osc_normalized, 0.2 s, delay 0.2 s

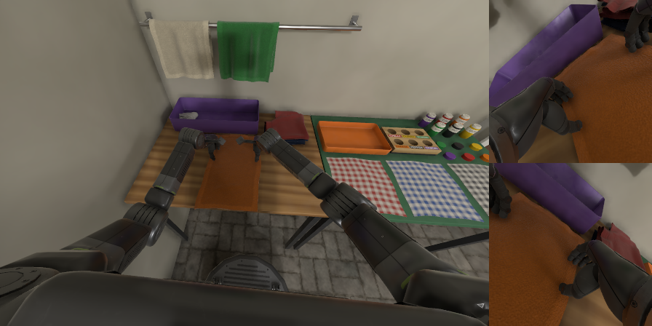R 603 -2 798, -1 9 -100, 100 8 0, 52, tips 15 13 124, 21 80 125, 4 79 125, -13 80 122, -28 83 109. L 595 194 797, 0 -9 -100, -100 6 0, 52, tips 15 -12 125, 21 -80 125, 4 -79 125, -13 -80 121, -28 -83 110. Base. Head 5 52. Camera 73 7 1419, 60 5 -80, 9 -100 0

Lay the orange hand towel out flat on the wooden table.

[0.012, 0.000, 0.018, 0.000, 0.000, 0.000, -0.10, 0.000, 0.000, 0.000, 0.000, 0.000, 0.000, 0.001, 0.007, 0.002, 0.000, 0.000, 0.000, 0.000, 0.000, 0.000, 0.019, 0.000, 0.020, 0.000, 0.000, 0.000, -0.09, 0.000, 0.000, 0.000, 0.000, 0.000, 0.000, 0.000, 0.000, 0.000, 0.000, 0.000, 0.000, 0.000, 0.000, 0.000, 0.000, 0.000, 0.000, 0.000, 0.000]
